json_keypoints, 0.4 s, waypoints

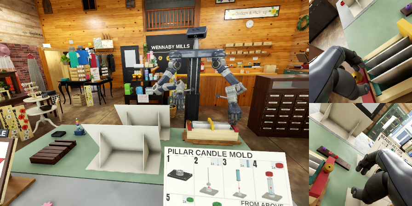R 531 -148 1057, 35 -3 -94, 93 -8 35, 35, tips 14 22 124, 24 72 125, 6 72 125, -10 40 66, -21 39 60. L 575 210 988, 0 0 -100, -100 -3 0, 35, tips 15 -23 124, 23 -72 125, 5 -74 126, -10 -40 66, -21 -39 59. Base. Camera 1590 -180 1446, -94 -15 -30, -15 99 -3
{"right": {"points": [489.8, -144.3, 1169.8, 505.7, -145.5, 1047.8, 556.8, -149.7, 1066.7], "thumb": [14.4, 22.0, 123.8], "index": [23.7, 71.6, 125.0], "middle": [6.4, 71.7, 124.9], "ring": [-9.9, 39.9, 66.1], "little": [-21.4, 38.6, 59.6]}, "left": {"points": [575.3, 210.9, 1107.5, 547.7, 209.7, 987.5, 603.0, 211.2, 987.5], "thumb": [14.7, -22.6, 124.4], "index": [23.5, -71.8, 125.0], "middle": [5.2, -74.0, 125.7], "ring": [-9.7, -40.4, 66.1], "little": [-20.9, -39.3, 59.1]}, "base": [0.0, 0.0, 0.000]}

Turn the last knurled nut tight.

{"right": {"points": [489.1, -148.3, 1169.8, 504.9, -149.1, 1047.7, 556.2, -153.4, 1066.8], "thumb": [14.5, 21.9, 123.9], "middle": [6.5, 72.0, 124.7], "ring": [-10.0, 39.9, 65.8], "little": [-21.1, 38.6, 59.6]}, "left": {"points": [589.5, 227.8, 1109.2, 563.5, 227.3, 989.1, 615.7, 228.1, 989.2], "thumb": [14.9, -22.5, 124.4], "index": [24.1, -70.0, 125.4], "middle": [6.0, -70.2, 124.6], "ring": [-9.8, -40.4, 65.6], "little": [-20.9, -39.9, 58.5]}, "base": [-0.4, -1.3, -0.002]}
